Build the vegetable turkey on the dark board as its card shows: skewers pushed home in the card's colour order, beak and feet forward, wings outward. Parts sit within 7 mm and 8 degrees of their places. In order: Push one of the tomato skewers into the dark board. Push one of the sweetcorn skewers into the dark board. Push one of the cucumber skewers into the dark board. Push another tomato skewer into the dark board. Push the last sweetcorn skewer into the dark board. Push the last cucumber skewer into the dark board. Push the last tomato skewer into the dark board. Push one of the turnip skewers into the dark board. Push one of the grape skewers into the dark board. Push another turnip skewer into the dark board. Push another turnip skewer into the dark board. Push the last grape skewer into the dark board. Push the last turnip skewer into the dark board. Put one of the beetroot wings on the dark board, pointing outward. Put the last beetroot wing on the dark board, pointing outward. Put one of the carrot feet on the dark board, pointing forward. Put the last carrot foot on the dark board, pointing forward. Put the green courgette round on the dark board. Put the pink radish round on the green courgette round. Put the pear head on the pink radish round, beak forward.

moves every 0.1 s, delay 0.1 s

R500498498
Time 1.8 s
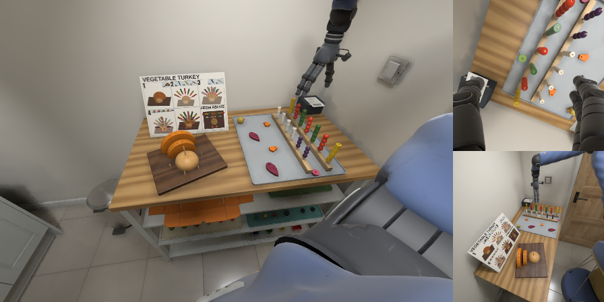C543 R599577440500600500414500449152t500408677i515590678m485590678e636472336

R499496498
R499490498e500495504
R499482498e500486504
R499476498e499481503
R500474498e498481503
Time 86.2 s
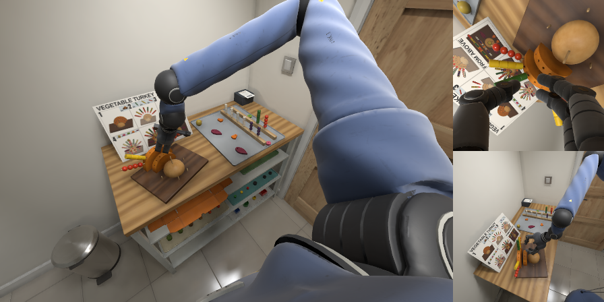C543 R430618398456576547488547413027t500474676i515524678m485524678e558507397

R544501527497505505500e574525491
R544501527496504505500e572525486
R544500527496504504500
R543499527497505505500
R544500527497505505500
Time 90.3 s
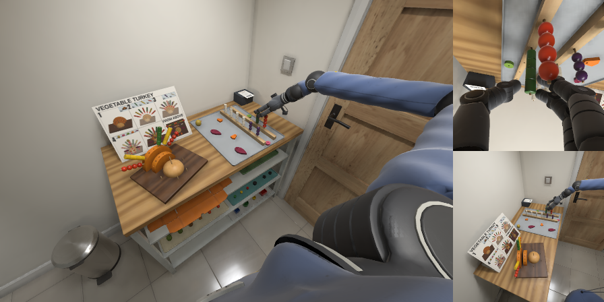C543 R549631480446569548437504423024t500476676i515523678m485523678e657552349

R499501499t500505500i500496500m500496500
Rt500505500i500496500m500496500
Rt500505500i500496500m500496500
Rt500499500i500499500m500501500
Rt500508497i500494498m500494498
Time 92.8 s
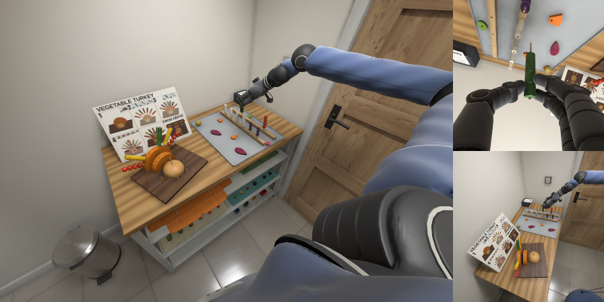C543 R518603461448568551438511422010t500484676i515517678m485517677e653547354

R455498470501498499500e482490518
R455499469502498499500
R454496468503499498500
R454497469502499498500
R454498470501499499500
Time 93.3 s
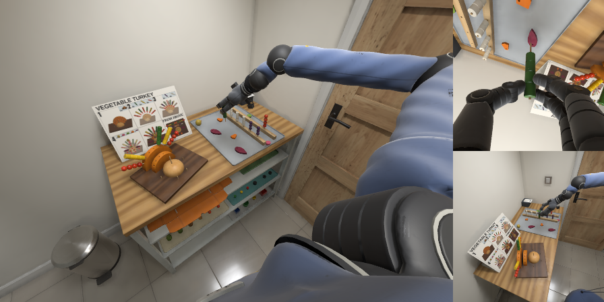C543 R493602445449568553440516422010t500484676i515517678m485517677e642540365

R455499470502499498500e468485525
R455499470502499498500
R455498470502499498500
R456498470502499498500e458485525
R455497470502499498500e452482525
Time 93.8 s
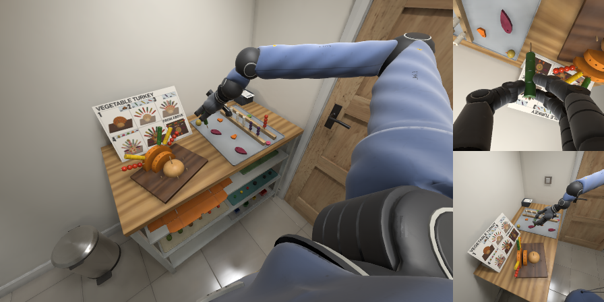C543 R469602429451568554442521421010t500484675i515517678m485517677e622532381

R455498470502499498500e447482524
R455499469502499498500e445484522
R455498469502499498500e443482519
R455498470502499498500e439481516
R455498470502499498500e436482513
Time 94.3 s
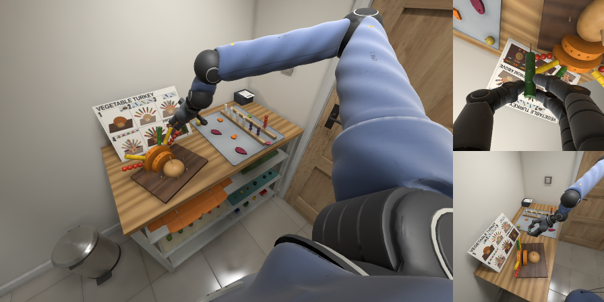C543 R444602413452567556444526421010t500484675i515517678m485517677e590520394

R455498470502499498500e435484510
R455497470502500498500e432483506
R455498469502500498500e431484502
R455499469503499498500e431486498
R457499471503499498500e435489495
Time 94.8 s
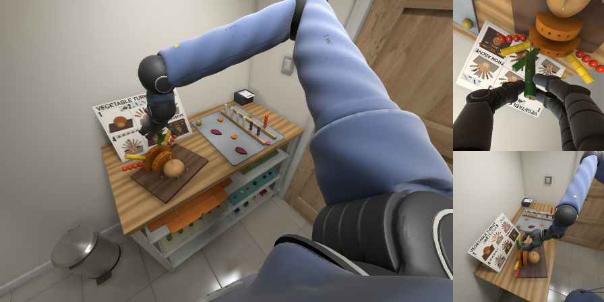C543 R419602397453567558446530421010t500484675i515517678m485517677e551509398

R460501473e440491492
R469505479501500499500e453488490
R478507486501499499500e466485488
R490507493e483493493
R498507498
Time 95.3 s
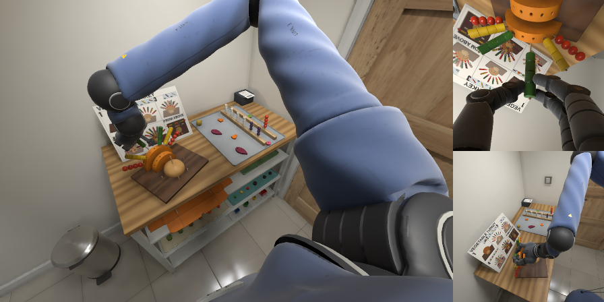C543 R402605386454566559448534422010t500484675i515517678m485517677e521500393

R500503500500500500500
R500500499
hold
hold
hold
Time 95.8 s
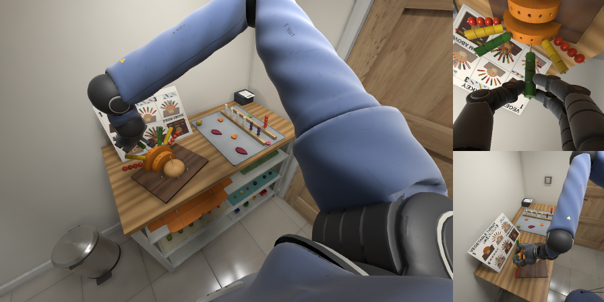C543 R402607386454567559448534422010t500484675i515517678m485517677e519500392

R500501500500500501500t500520491i500481492m500482493
R500503501
R500504501500500501500
R499504500
R499503499499500501500
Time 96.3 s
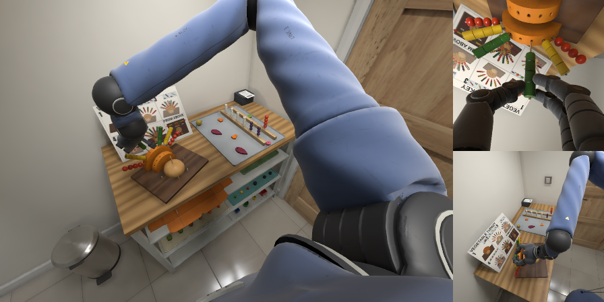C543 R402609387454566559447533422010t500484676i515517677m485517677e520502393

R499503500
R499503501500499501500
R499503501
R499502501
R498503501
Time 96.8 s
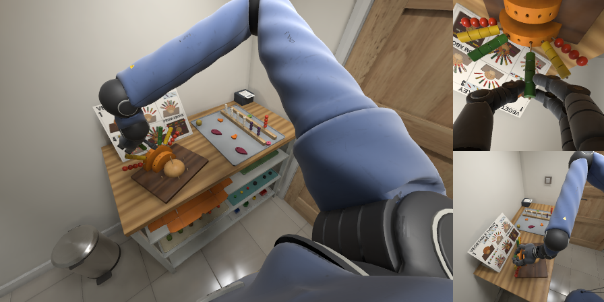C543 R401611389452566558448532421010t500484676i515517677m485517677e521505395

R499503500
R501503499
R502503499
R502504499
R501504499
